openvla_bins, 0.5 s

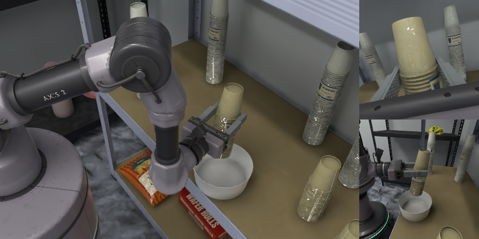R 135 -21 976, 62 -54 57, 79 45 -43, 65. Camera 904, 0 -72 -69

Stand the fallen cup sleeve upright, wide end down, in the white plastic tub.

124 149 122 144 135 110 145
